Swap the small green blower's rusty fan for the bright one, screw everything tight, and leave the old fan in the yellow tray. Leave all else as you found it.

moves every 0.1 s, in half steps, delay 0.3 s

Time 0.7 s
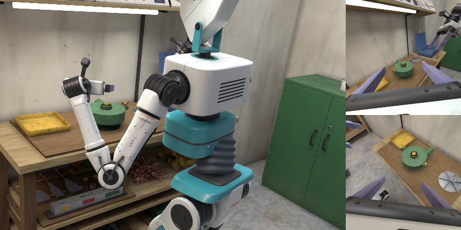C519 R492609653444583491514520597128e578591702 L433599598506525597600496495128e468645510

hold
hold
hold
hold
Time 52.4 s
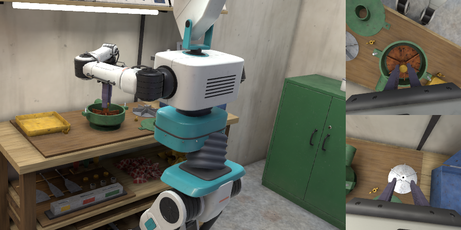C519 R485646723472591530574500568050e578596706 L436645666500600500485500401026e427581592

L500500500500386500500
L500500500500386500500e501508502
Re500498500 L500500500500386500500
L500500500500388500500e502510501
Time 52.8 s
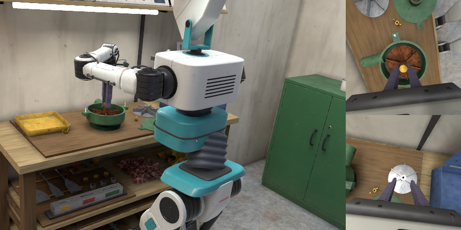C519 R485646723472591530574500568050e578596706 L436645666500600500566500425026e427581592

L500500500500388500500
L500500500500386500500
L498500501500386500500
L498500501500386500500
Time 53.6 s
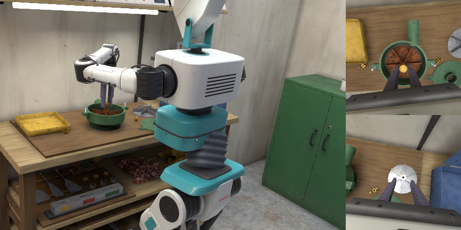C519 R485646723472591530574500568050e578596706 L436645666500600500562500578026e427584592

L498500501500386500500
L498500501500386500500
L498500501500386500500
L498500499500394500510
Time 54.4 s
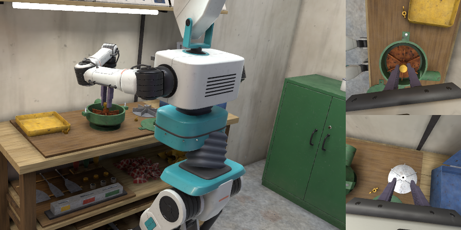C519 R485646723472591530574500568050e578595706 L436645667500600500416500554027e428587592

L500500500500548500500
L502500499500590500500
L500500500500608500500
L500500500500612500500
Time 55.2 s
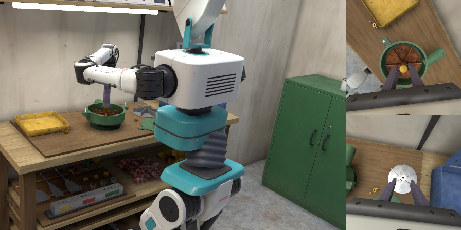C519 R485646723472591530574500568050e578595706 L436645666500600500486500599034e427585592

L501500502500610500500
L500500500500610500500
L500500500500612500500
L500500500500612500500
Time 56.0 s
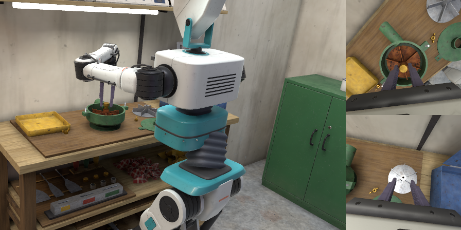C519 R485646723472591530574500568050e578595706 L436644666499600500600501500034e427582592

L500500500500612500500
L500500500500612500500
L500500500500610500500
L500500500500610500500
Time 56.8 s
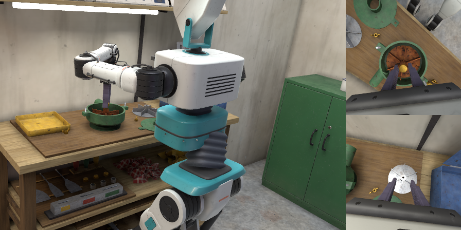C519 R485646723472591530574500568050e578595706 L436644666500600500486500401034e426580592

hold
hold
hold
L500500500500492500500
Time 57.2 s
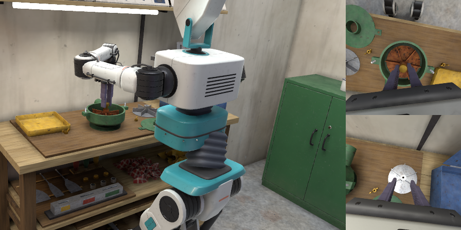C519 R485646723472591530574500568050e578595706 L436644666500600500449500414027e426580592

L500500500500452500500
L500500500500410500500
L500500500500392500500e501508502
L500500500500388500500
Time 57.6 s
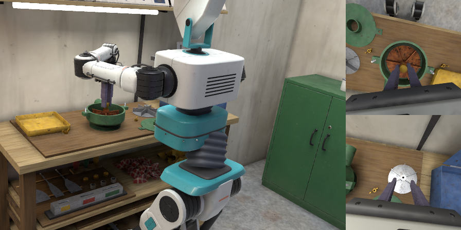C519 R485646723472591530574500568050e578595706 L436644666500600500455500411026e426580592

L500500500500388500500
L500500500500390500500
L500500500500388500500
L500500500500388500500
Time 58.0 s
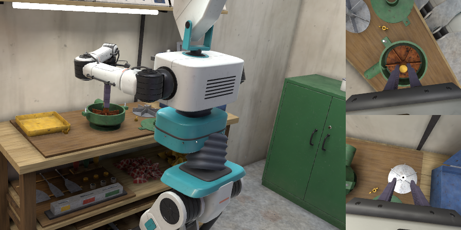C519 R485646723472591530574500568050e578597706 L436644666500600500535500406026e426581592

L500500500500390500500
L500500500500388500500
L500500500500388500500
L500500500500388500500
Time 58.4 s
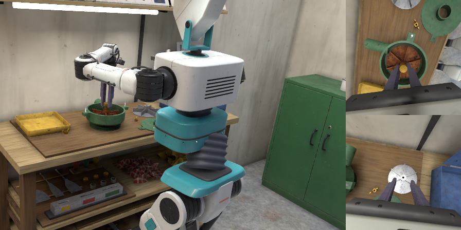C519 R485646723472591530574500568050e578597706 L436644666500600500594500465026e427581592

L500500500500388500500e502512499
L500500500500388500500
L500500500500390500500
L500500500500390500500
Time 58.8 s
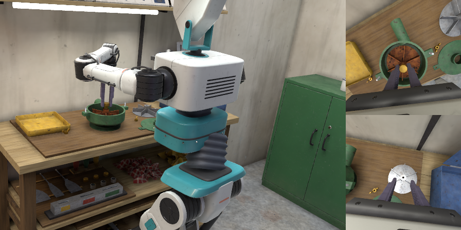C519 R485646723472591530574500568050e578597706 L436644666500600500588500548026e427582592

L500500500500388500500
L500500500500388500500
L500500500500388500500
L500500500500388500500
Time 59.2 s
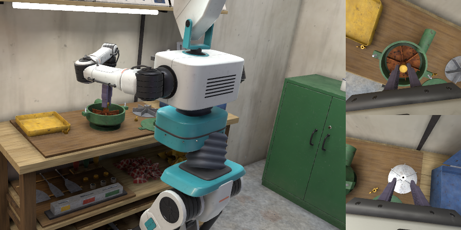C519 R485646723472591530574500568050e578596706 L436644666500600500521500598026e427584592

L500500500500388500500
L500500500500396500500
L500500500500436500500
hold
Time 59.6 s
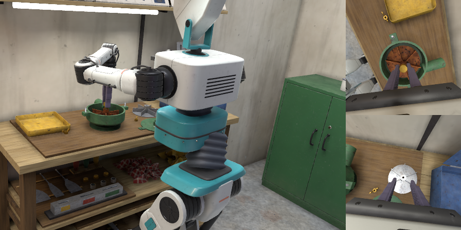C519 R485646723472591530574500568050e578596706 L436644666500600500440500580026e427585592

hold
hold
L500500500500500500510
L500500500500500500508
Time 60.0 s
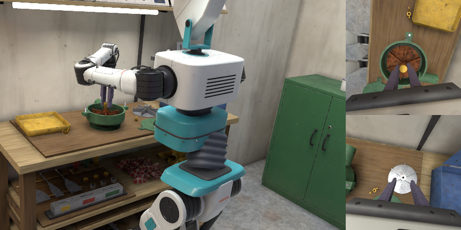C519 R485646723472591530574500568050e578596706 L436644666500600500414500551026e427586592

hold
hold
L500500500500526500500
L500500500500570500500
L498500501500600500500
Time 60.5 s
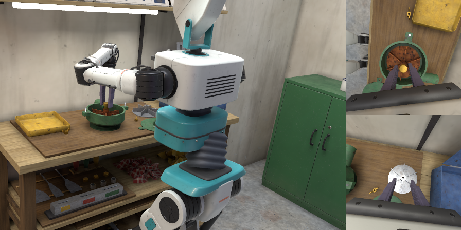C519 R485646723472591530574500568050e578596706 L436644666500600500414500551036e427586592

L499500498500610500500
L500500500500612500500
L500500500500612500500
L500500500500612500500
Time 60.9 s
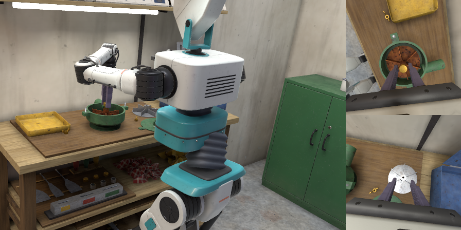C519 R485646723472591530574500568050e578596706 L436644666500600500455500589035e427585592

L500498500502612499500
L500498500502612499500
L500500500500610500500
L500502500500610500500
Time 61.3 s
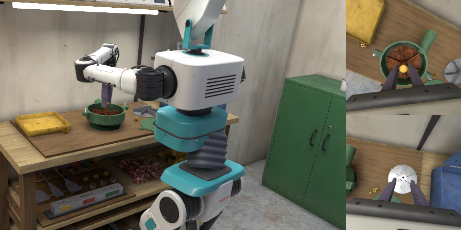C519 R485646723472591530574500568050e578596706 L436644666500600499538500592034e427584592

L500500500500612500500
L500500500500612500500
L500500500500612500500
L500500500500612500500
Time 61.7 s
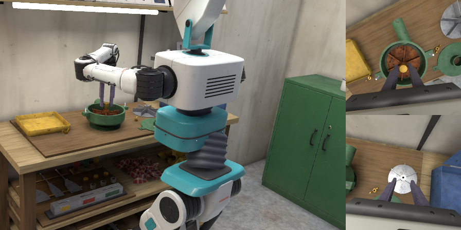C519 R485646723472591530574500568050e578596706 L436644666500600500595500532034e427583592

L500500500500610500500
L500500500500610500500
L500500500500612500500
L500500500500612500500
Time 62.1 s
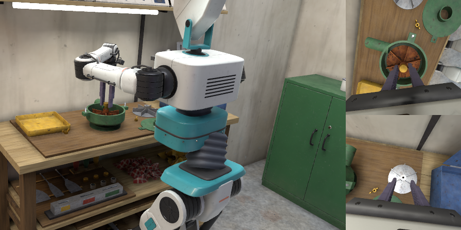C519 R485646723472591530574500568050e578596706 L436644666500600500586500449034e427581592

L500500500500610500500
L500500500500610500500
L500500500500612500500
L500500500500586500466
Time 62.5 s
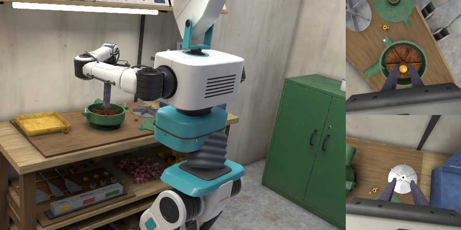C519 R485646723472591530574500568050e578596706 L436644666500600500518500402034e426581592

L500500500500540500500
hold
hold
hold
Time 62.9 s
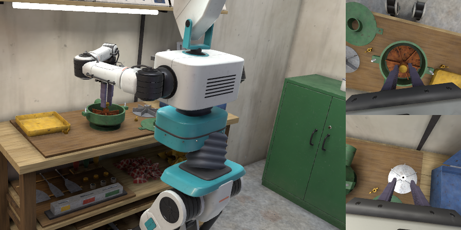C519 R485646723472591530574500568050e578596706 L436644666500600501450501413034e426580591

hold
L498498501498474501500
L498498501498428501500
L498498501500398500500
L498498501500388500500
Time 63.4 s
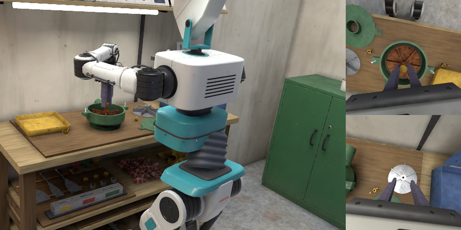C519 R485646723472591530574500568050e578596706 L436644666500600501449501414026e426580591

L498498501500386500500
L498498501500386500500
L500498500500386500500e502512501
L500498500500386500500
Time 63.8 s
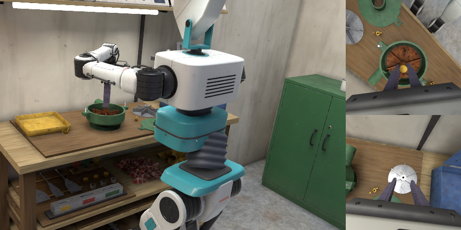C519 R485646723472591530574500568050e578596706 L436644666500600500515500401026e426580592

L500498500500386500500
L500498500500386500500
L500498500500388500500
L499498498500388500500
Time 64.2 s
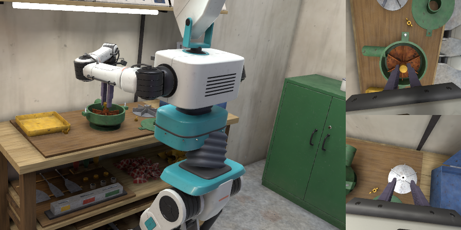C519 R485646723472591530574500568050e578595706 L436644666500600500585500448026e427582592

L500498500500386500500
L500498500500386500500
L500498500500386500500
L500498500500388500500
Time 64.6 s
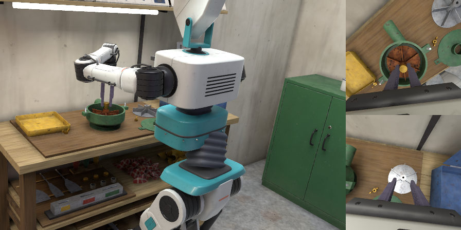C519 R485646723472591530574500568050e578595706 L436644666500600500595500532026e427583592

L500498500500388500500
L500498500500386500500
L500498500500386500500
L500500500500386500500
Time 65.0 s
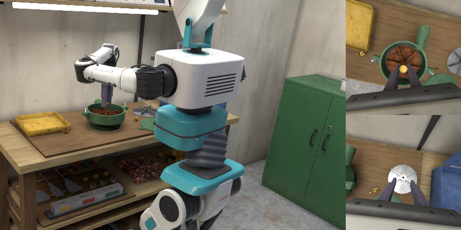C519 R485646723472591530574500568050e578595706 L436644666500600500537500593026e427584592

L500500500500414500500
L500500500500460500500
hold
hold
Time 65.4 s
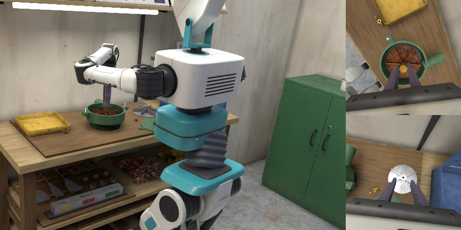C519 R485646723472591530574500568050e578595706 L436644666500600500452500588026e427586592

hold
L500482500
L499466498
L498458494
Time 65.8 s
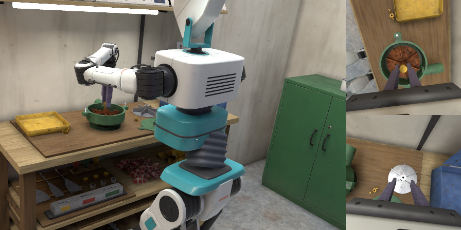C519 R485646723472591530574500568050e578595706 L436644666500600500437500578026e428586592

L492462488500504500500
L479474471500522500500
L466484450500542500500
L451494427500556500500
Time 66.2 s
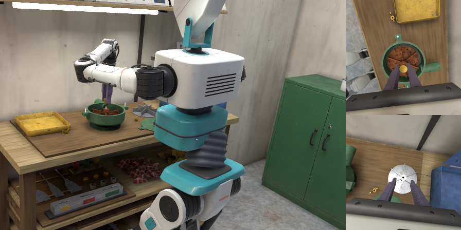C519 R485646723472591530574500568050e578595706 L436638666500600500438500578026e427583592

L442498411498566499500
L438500404498572499500
L436502404498574501500
L440518411498570501500
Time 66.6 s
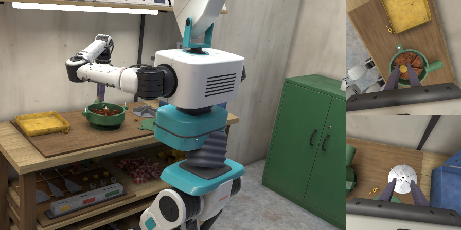C519 R485646723472591530574500568050e578595706 L428634655499600501462499593026e420582582

L450540423498562499500
L469568451499538498500
L485588479500514500500
L496592495
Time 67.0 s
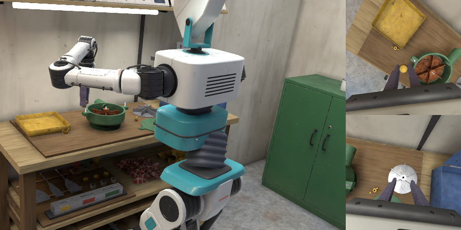C519 R485646723472591530574500568050e578595706 L415636634500600500516500599026e412583561

L498582499
L500560500
L500542500
L500530500
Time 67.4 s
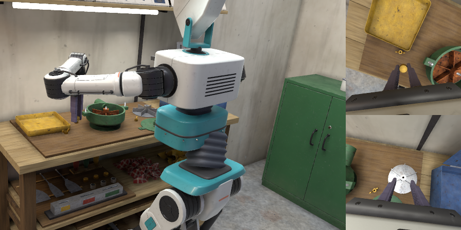C519 R485646723472591530574500568050e578595706 L410653628500600499533500594026e412590553

L500524500
L500512500
hold
hold
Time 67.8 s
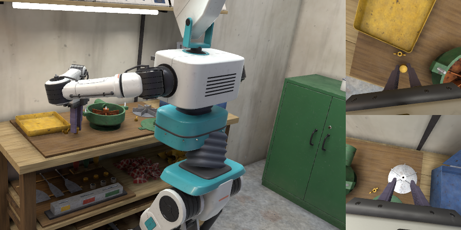C519 R485646723472591530574500568050e578595706 L410664627500600500533500594026e413595553

L500500500500500500516
hold
hold
hold
L500496500
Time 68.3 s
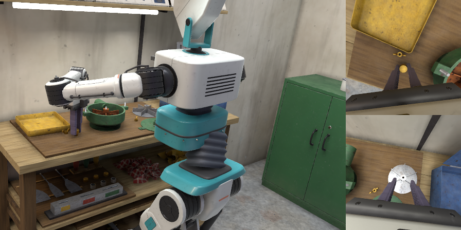C519 R485646723472591530574500568050e578595706 L410666627500600500533500594026e413595552

L500478500
L500456500
L500430500
L501410502
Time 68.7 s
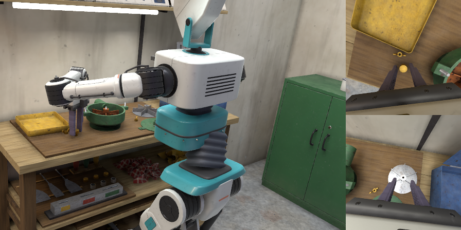C519 R485646723472591530574500568050e578595706 L410666627500600500533500594042e413595553

L509400510502504501500
L521404523505510503503
L542436550514530511500
L563472577520548519505
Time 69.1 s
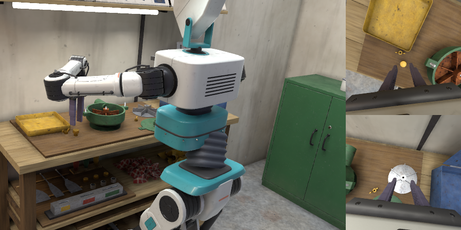C519 R485646723472591530574500568050e578595706 L410651628500600500533500594042e412590553

L574490588523554522500
L577492590522554525500
L570494581520548525500
L561494572517540522500
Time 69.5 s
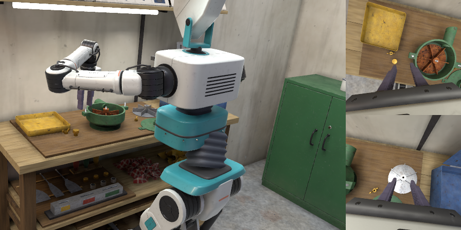C519 R485646723472591530574500568050e578595706 L419637638493599511553495585047e412585558

L546496555511530517500
L532498538508522512503
L516500518504512507500
hold
